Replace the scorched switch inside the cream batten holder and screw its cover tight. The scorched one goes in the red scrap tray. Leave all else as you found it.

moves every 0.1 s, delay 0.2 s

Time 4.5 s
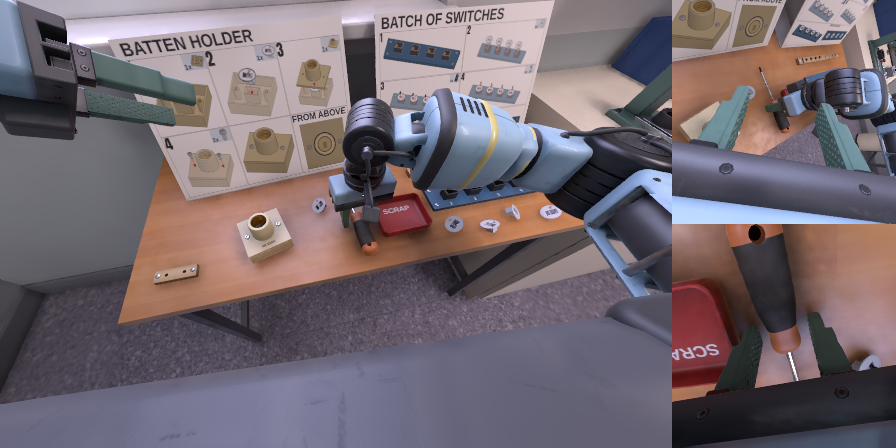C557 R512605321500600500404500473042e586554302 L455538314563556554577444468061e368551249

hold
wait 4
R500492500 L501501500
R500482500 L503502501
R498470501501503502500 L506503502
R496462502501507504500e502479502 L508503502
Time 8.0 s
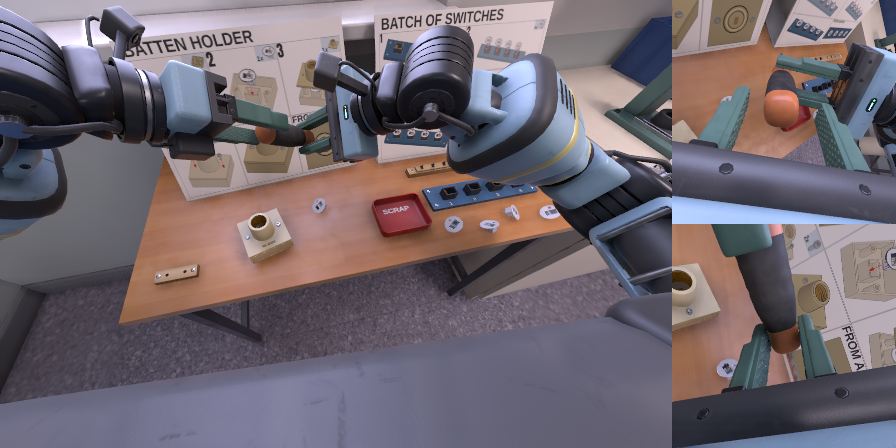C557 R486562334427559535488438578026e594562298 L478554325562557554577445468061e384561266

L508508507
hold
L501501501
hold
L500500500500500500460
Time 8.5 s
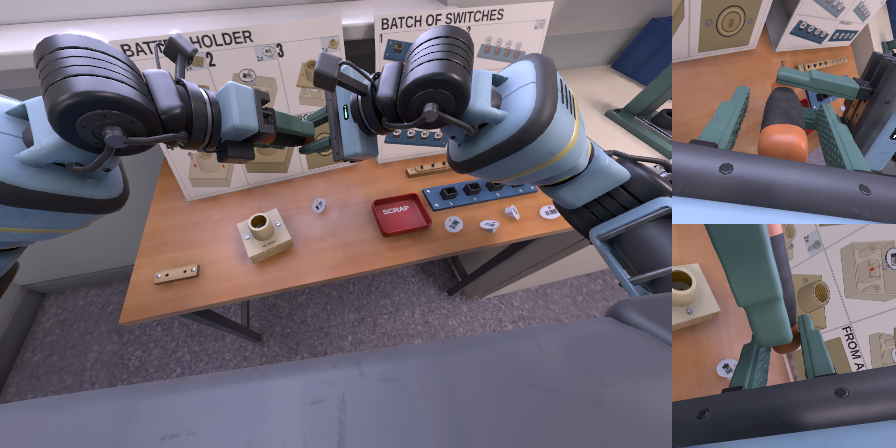C557 R486562334427559535488438578026e594562298 L483559329562557554577445468061e388563268

L500500500500500500460
L500500500500500500460
L500500500500500500462
hold
hold
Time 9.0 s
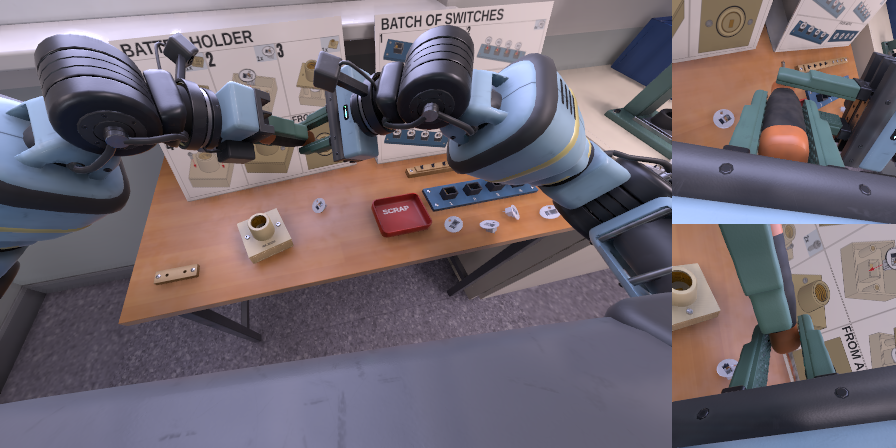C557 R486562334427559535488438578026e594562298 L483559330562557554578445468029e388563268

hold
hold
R500500500500500500523
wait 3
R501499499
R503497498
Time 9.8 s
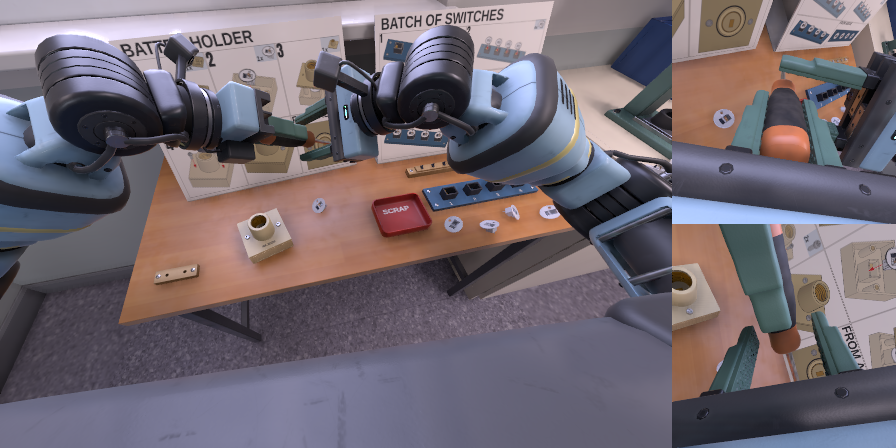C557 R486562334427559535488438578049e594562298 L483559330562557554578445468029e388563268

R507495497500500500505
R511492495
R514489494500500500505 L499499499502501502500
R515488493e514490496 L498499498504504506500
R515488493500500500503 L496499496507510512500
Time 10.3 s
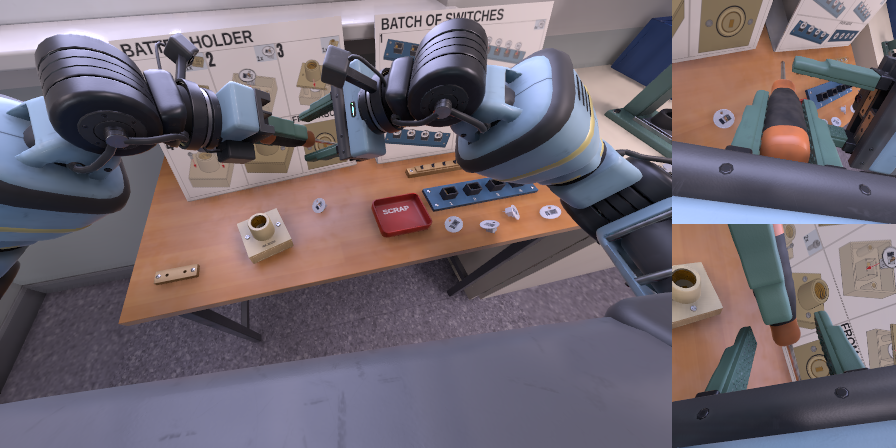C557 R489560332427559535488438578054e597561297 L483559330562557554577445468029e388563268

R515488493 L494499494511516518500
R514489493499500500504 L492498493513520523500
R513491493 L491497493514523525500
R509496494498499500504 L490497492514525525500e495476502
R503503495495497501500 L490498492514527525500
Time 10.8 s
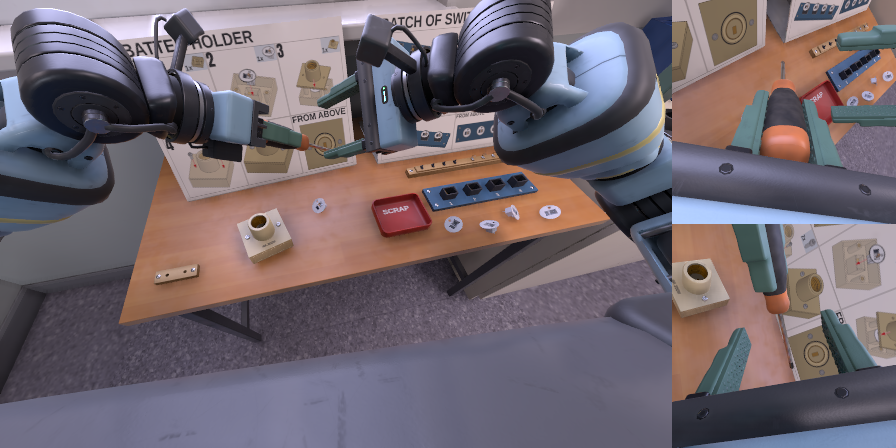C557 R497553328427559535488439578065e605556294 L480559327557566549577479440029e386554270

R496510496493496501505 L491497492513527524500
R493516497492495501500 L491497492512528523500
R491518497492494501504 L491498492511529522500
R491518496491495501500 L491498492510530522500
R491518496491495501505 L491497492510531521500
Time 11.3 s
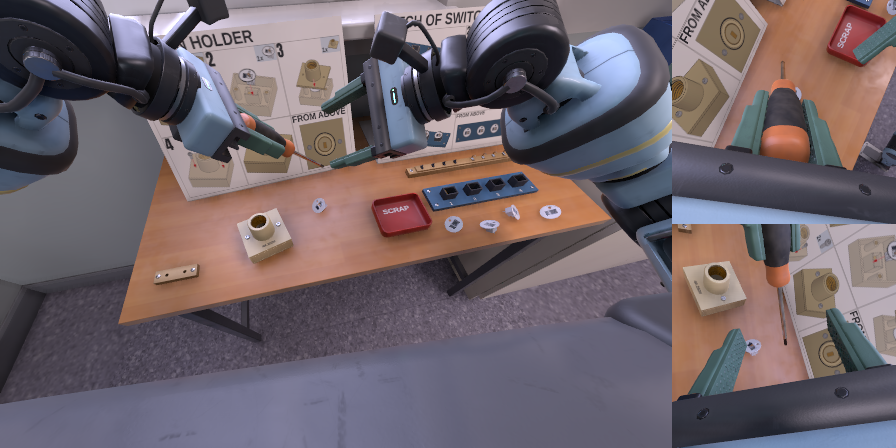C557 R497557326424561523484447584078e604560293 L475557322546579540536524410029e385544271

R491518497491495500500 L490496492509532520500
R491518497491495500504 L490497492508533520500
R491518496491494500500 L490497492507533519500
R491518496491494500504 L490497492505533518500
R491518497491495500500 L490496491505534517500
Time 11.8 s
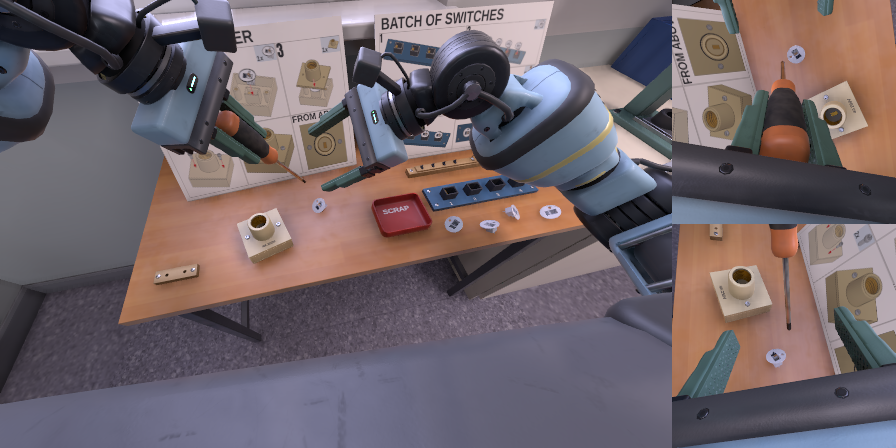C557 R492567324422562505476462589087e600565294 L469556318534589529468540414029e387537273

R491518497491495500505 L490497492504535516500e504487502
R491517496491495500500 L490497492503536515500
R492517496491495500504 L490496491501536514500
R492518496491495499500 L491496491500536514500e504488502
R492517497491495499504 L491496492500536513500e502479499
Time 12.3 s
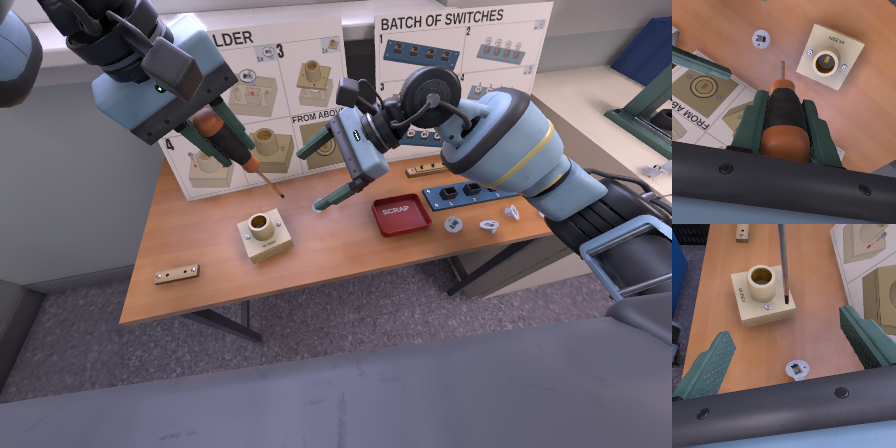C557 R487577322422561486466478592100e593571295 L464554313520596517413526458029e389532274

R492517497491495499500 L490496492499536512500e501475497
R492517497492495499504 L490496492497536510500e502476496
R492515497492495499500 L491496492496535509500e502475495
R493515497493496499500 L492497493496530507500e501480495
R495508499496497500500 L495496496498521505500
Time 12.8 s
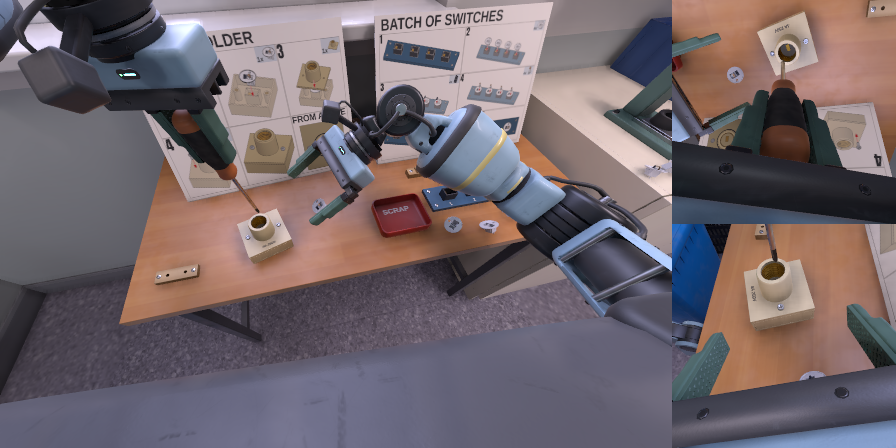C557 R483586320426559469457494590108e585575296 L459552309506600505403505523029e390519273

R498506499497498500500 L497499497498511503500
L499500499499504501500
R500500500 L499499500500501500500
hold
L500500500
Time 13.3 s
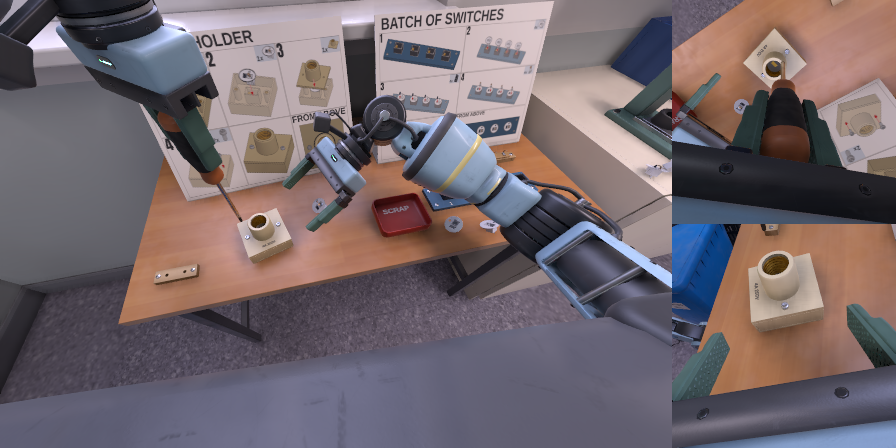C557 R481590319427557462454500589108e582576296 L457551307500600500412500548029e391517272

R498502500 L500501500500503500500
R495504498 L499502500500508500500
R489509495500499499500 L497506500500513500500
R483514491 L496511499500518500500
R480518490500499500500 L496516499500516500500
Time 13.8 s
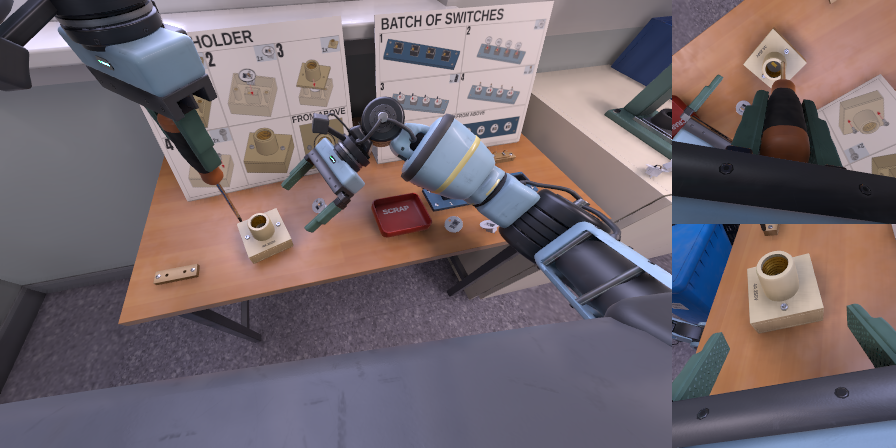C557 R480591319427557462454500589108e581576296 L456551307500600500415500553029e391518272

R482519491501499500500 L498520499500510500500
R486516493 L499520500500505500500e496508499
R492512496 L500515500
R496506498500500500469 L500508500
L500503500
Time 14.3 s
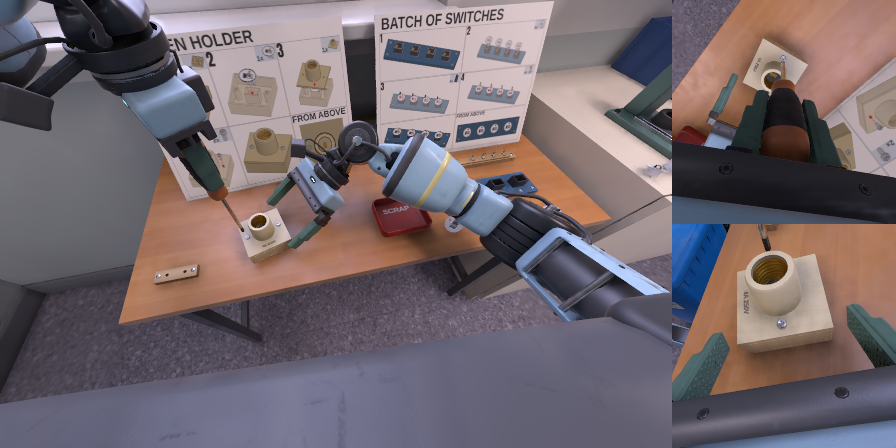C557 R471601315428558461452500588108e574580295 L455561306500600500430500571029e388524272

R500500500
hold
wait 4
L500501500
L500503501
L499505501
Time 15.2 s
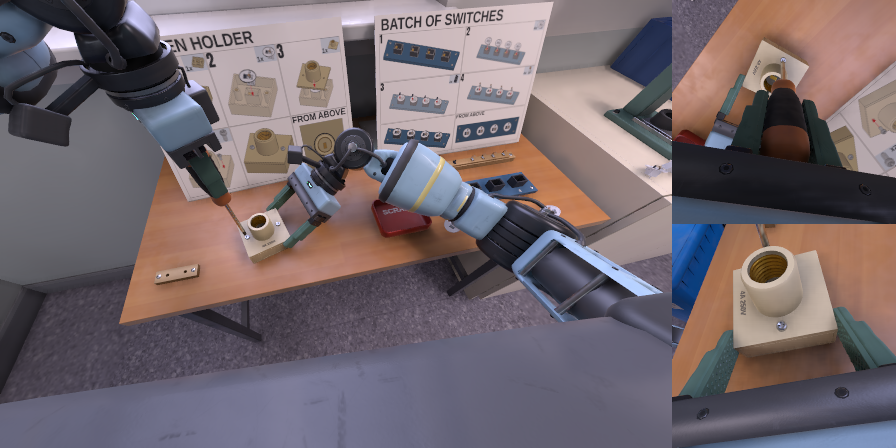C557 R470602314428558461452500588086e574581295 L455563306500600500430500571029e388524272

L499506500
L500506499
L501505500
L500500500
hold
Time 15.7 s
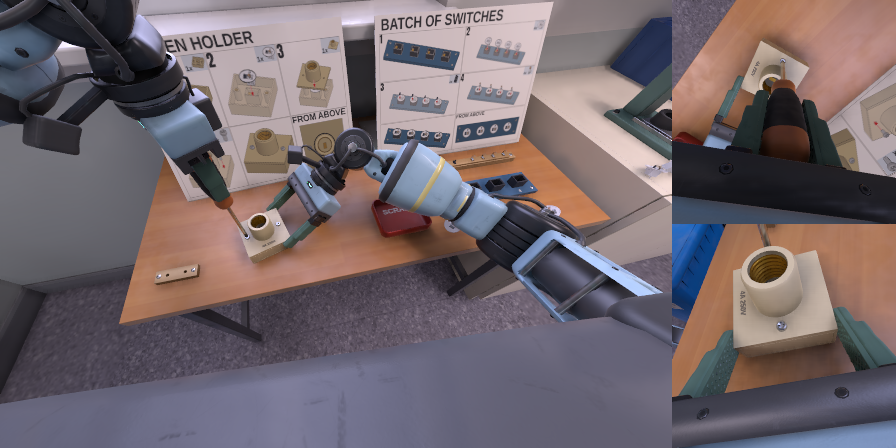C557 R470602314428558461452500588086e574581295 L455565307500600500429500571029e388526272

hold
hold
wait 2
L500502500
L500504500500496500500
L499505500500476500500
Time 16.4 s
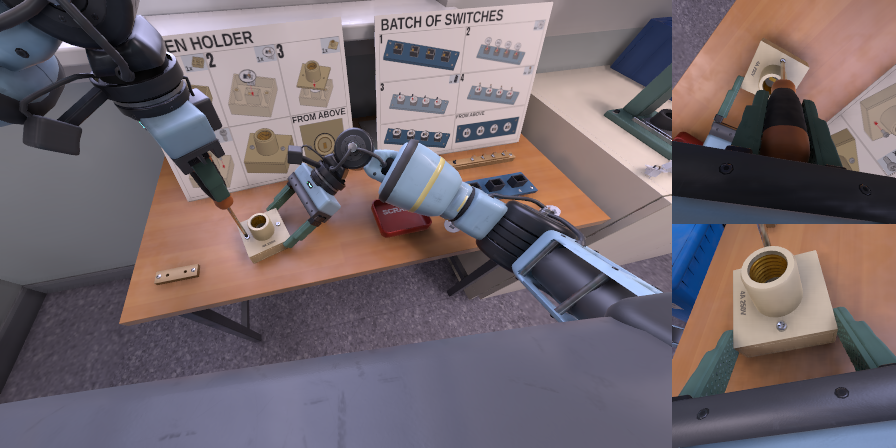C557 R470602314428558461452500588086e574581295 L455565307500600500430500571029e388526272

L499505500500454500500
L499505500500444500500e498496499
L499505499500442500500e497493496
L499505499500442500500e497493496
L500505500499442500500e499495498
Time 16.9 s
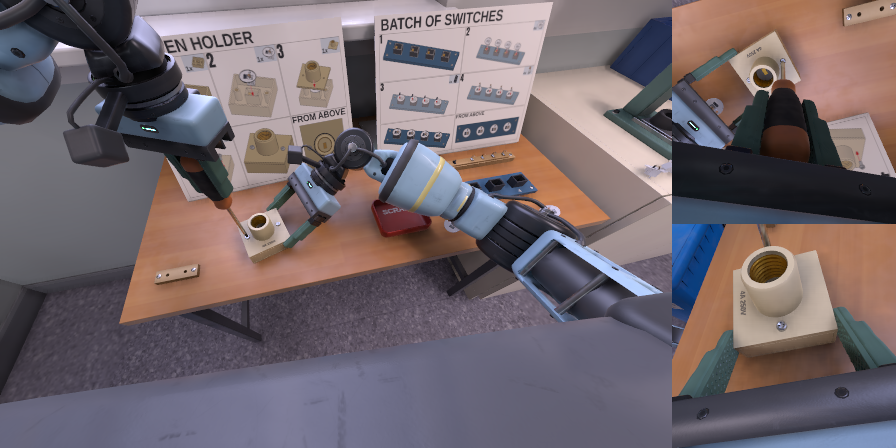C557 R470602314428558461452500588086e574581295 L454565307500600500401500512029e387525272

L500505500499441500500e499495498
L500504499500441500500e499496498
L500504499500441500500e499496498
L500504500500441500500e500494498
L501504500499441500500e501491498
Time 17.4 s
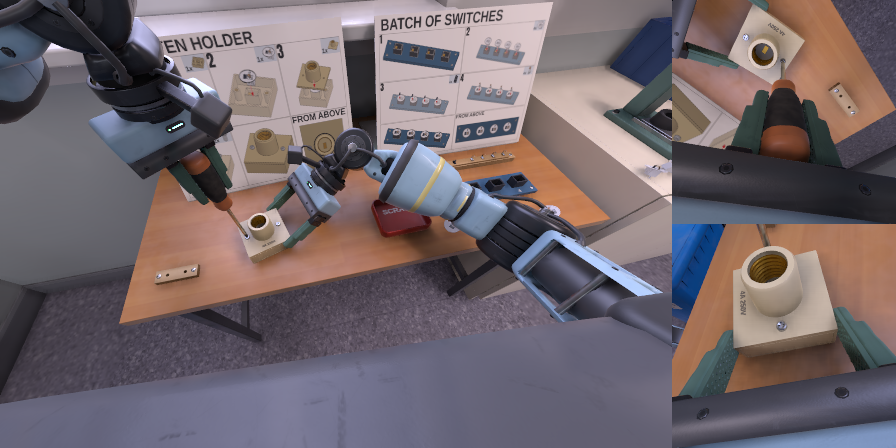C557 R470602314428558461452500588086e574581295 L454565306500600500453500412029e387520270

L501504500500442500500
L501504500500442500500
L501504500500441500500
L501504501500441500500e501492498
L501505501500441500500e503489498
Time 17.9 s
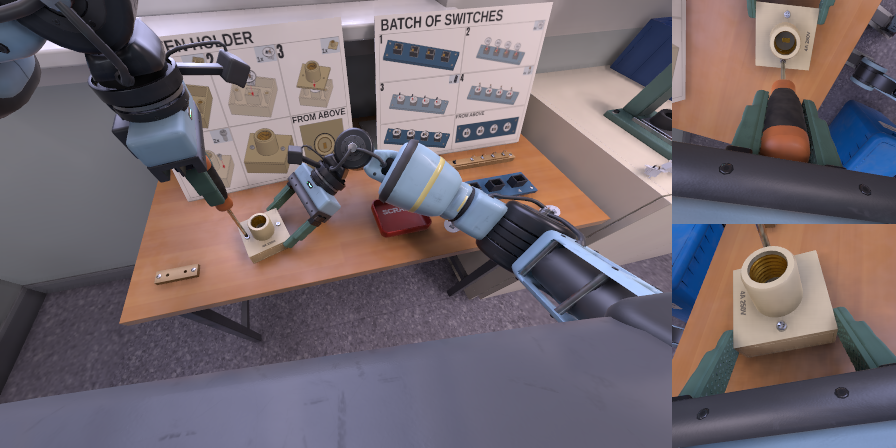C557 R470602314428558461452500588086e574581295 L455565306500600500547500412029e387517269

L501505501500441500500
L500505501500442500500
L500505502500442500500
L500505502499442500500e503490498
L500505502499442500500
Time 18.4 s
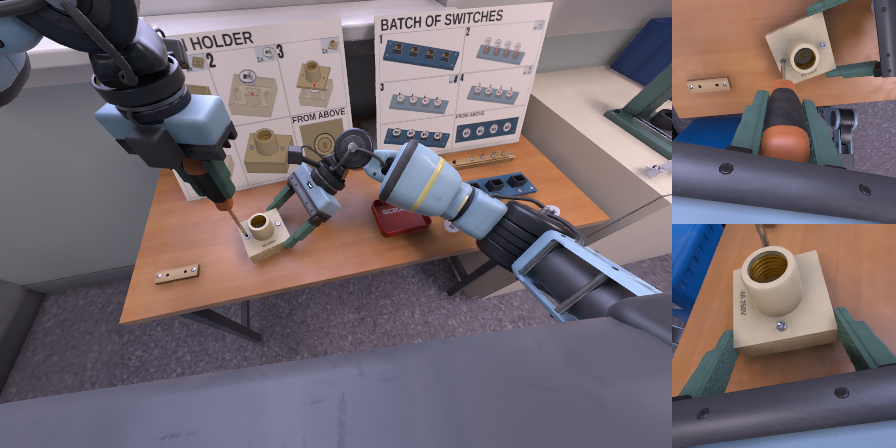C557 R470602314428558461452500588086e574581295 L455565306500600500599500512029e388511268

L500504501500445501500
L500500501500465501500
L499496500500491500500
L499495500500522500500
L500496499501546500500e499504501
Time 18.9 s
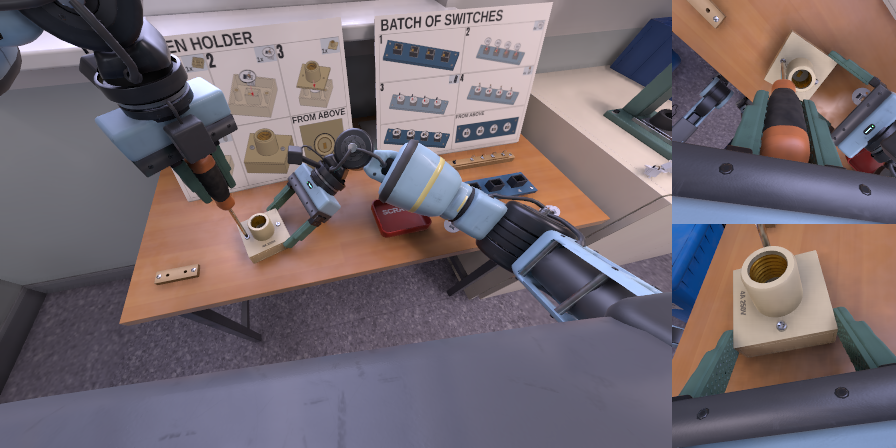C557 R470602314428558461452500588086e574581295 L455565306500600500567500574029e389507267

L501499499501555500500e500507503
L500500499500557500500
L499500499500558500500
L499500499500558500500e499509503
L499500499500558500500
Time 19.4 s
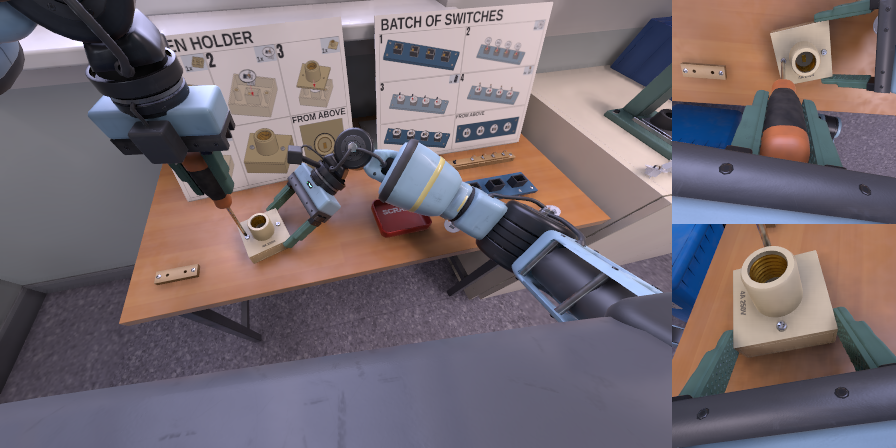C557 R470602314429558461452500588086e574581295 L455564306500600500599500486029e388512268

L500499500501558500500e498509502
L499500500500558500500
L499500500500557500500e499508502
L499500501500557500500
L499499501500558499500e500507502
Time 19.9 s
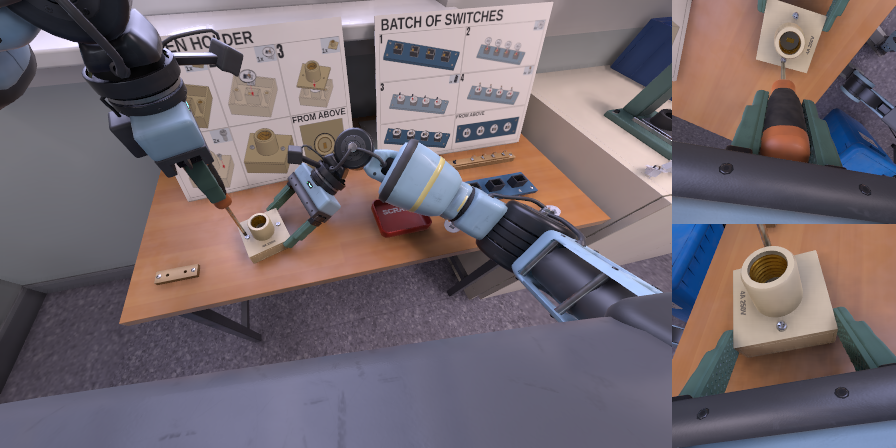C557 R470602314428558461452500588086e574581295 L455564306500600500543500410029e388516269

L499500500500558500500
L499500500500558500500
L500500501500558500500e500506502
L500500502500558500500
L500500501501558500500
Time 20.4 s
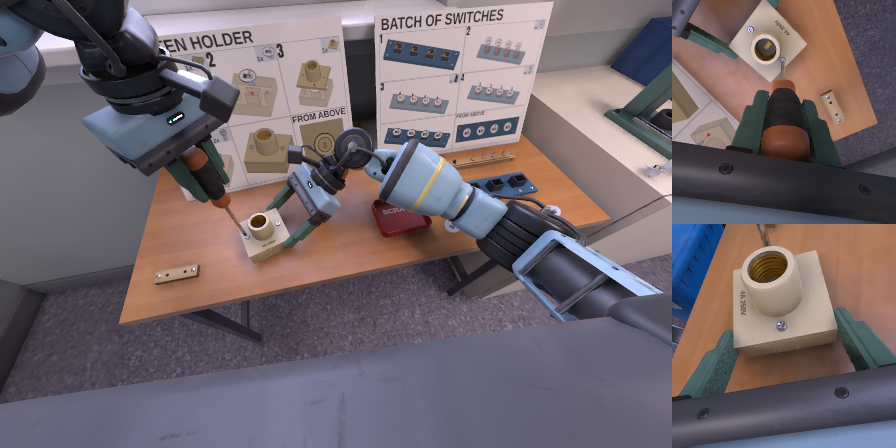C557 R470602314429558461452500588086e574581295 L454564306500600500432500427029e387521270

L500500500501558500500e499507501
L500500501500558500500
L500499501500558500500
L501500501500558500500e501505502
L501500500500554500500
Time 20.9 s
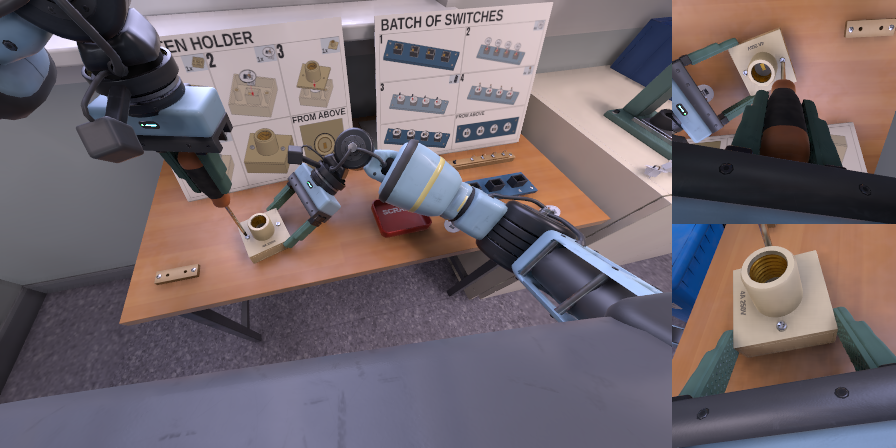C557 R470602314428558461452500588086e574581295 L454564307500600500404500526029e388526272

L501499500501534500500
L500500500501512500500
hold
L500500500
hold
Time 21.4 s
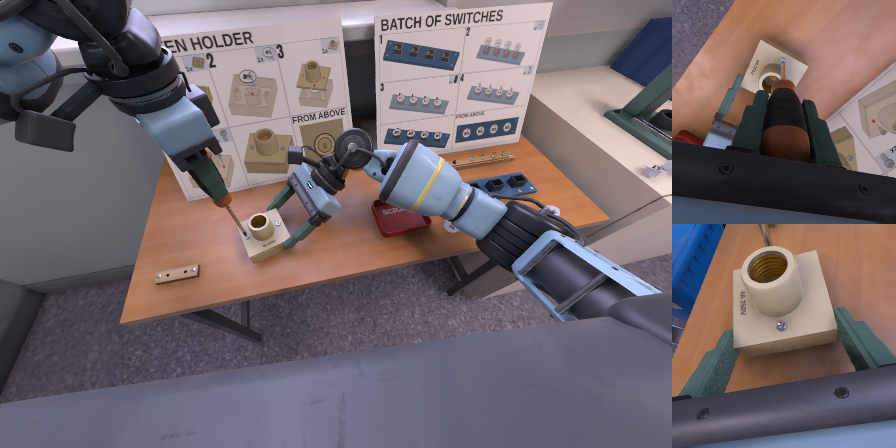C557 R470602314428558461452500588086e574581295 L454564307500600501429500571029e388527272

L501504500
L501508499500496500500
L500506499499476500500
L499503499499455500500e500495499
L499503499499444500500
L499503499499442500500
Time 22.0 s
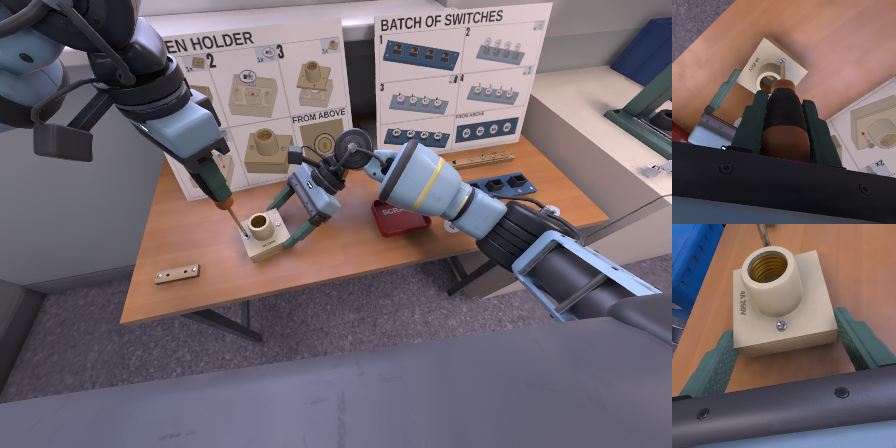C557 R470602314428558461452500588086e574581295 L455565307500600500410500543029e388526272

L499503499499442500500e499493497
L500503499499441500500
L500503498500441500500
L500503498500441500500e498494497
L500503499499441500500
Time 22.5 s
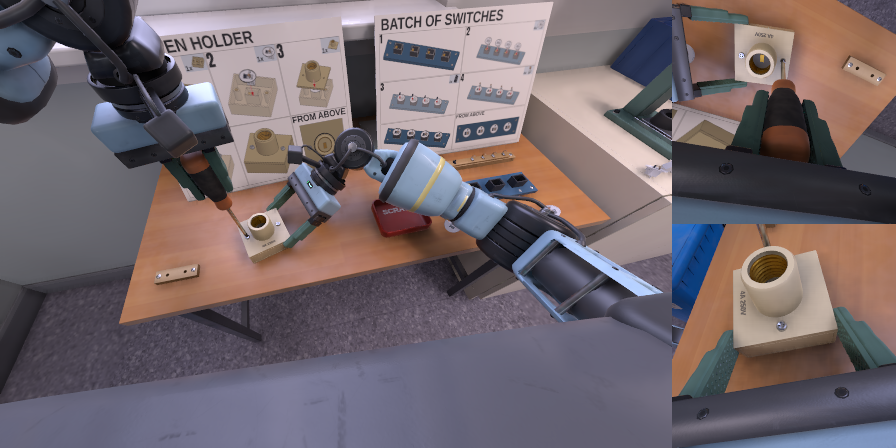C557 R470602314428558461452500588086e574581295 L454565306500600500414500449029e387523271

L500503499499441500500
L501504499499441500500e500493498
L501504499500441500500e500490497
L501504500500442500500e499492497
L500504500499442499500e501493498
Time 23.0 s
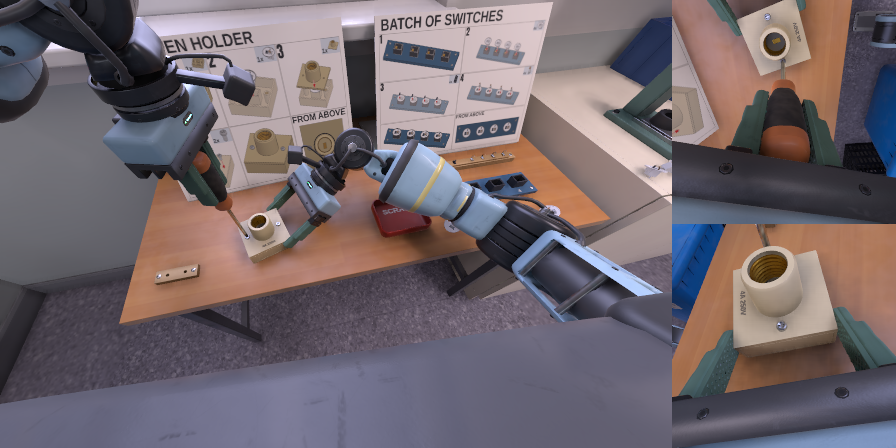C557 R470602314428558461452500588086e574581295 L455565306500600501517501401029e387518270

L501504500499441500500
L501504500500441500500
L501504500500441500500
L500504501500441500500e502491498
L500504501499442500500e502491498
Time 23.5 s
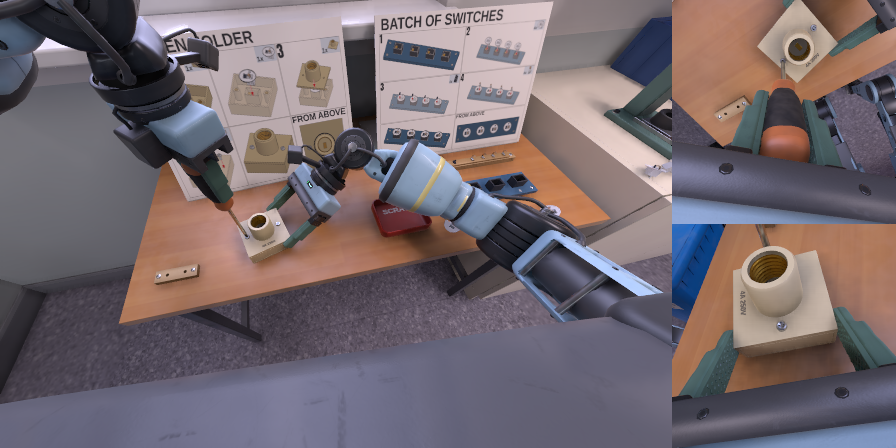C557 R470602314428558461452500588086e574581295 L455565306500600501595500469029e388514269

L500504501499441500500e502492498
L500504501500441500500e502492498
L500503501499446500500e501491497
L500500501499465500500
L500496500500491500500
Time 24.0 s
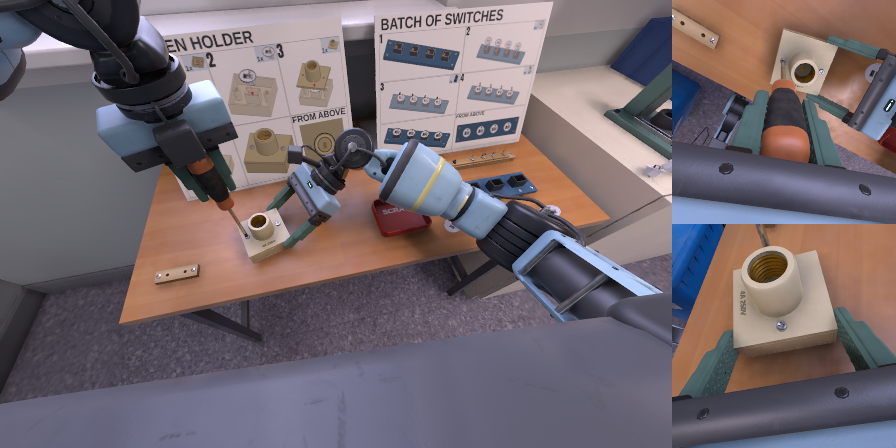C557 R470602314428558461452500588086e574581295 L455565306500600501579499561029e389510268

L500495499500522500500
L500496499500545500500
L499499499500555500500e498510503
L499500499501558500500
L500500499501558500500e498508502
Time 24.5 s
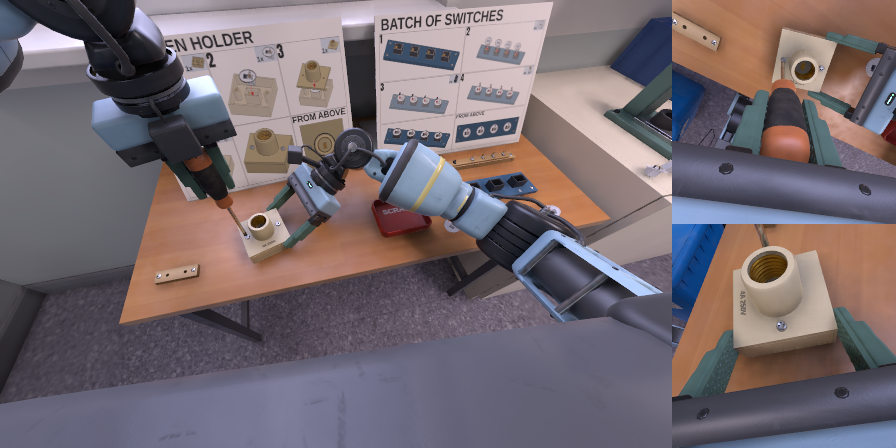C557 R470602314429558461452500588086e574581295 L455563306500600500592500539029e389510268

L500500499500558500500
L499499500500557500500
L498500500500557500500e498507501
L499500500500558500500
L499500500500558500500
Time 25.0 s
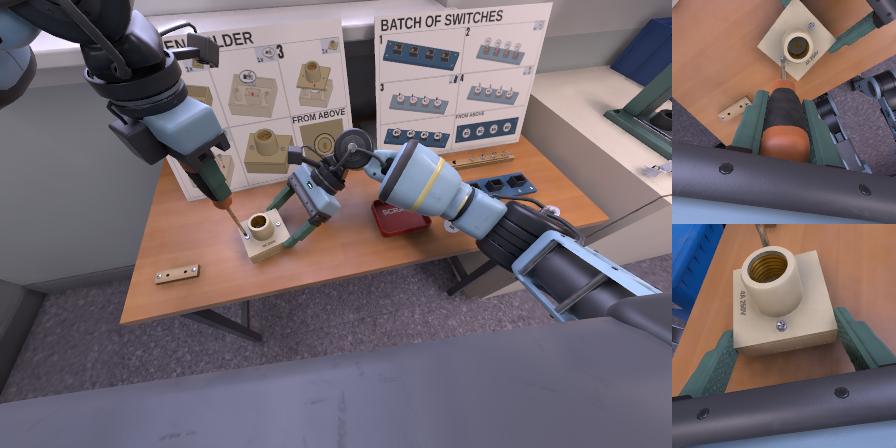C557 R470602314428558461452500588086e574581295 L455564305500600500570500429029e388516269

L499500500500558500500
L499500500500558500500e500507502
L500500501501558500500
L499499501501558500500
L499499501500558500500e499506501
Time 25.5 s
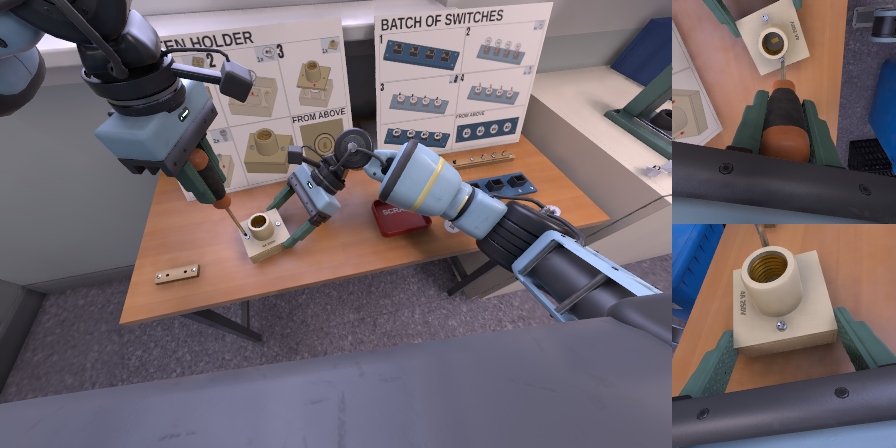C557 R470602314428558461452500588086e574581295 L455564305500600500480500402029e387520270

L500500501500558500500
L500500501500558500500
L500500501500557500500e501506502
L501500501500557500500
L501500500500558500500
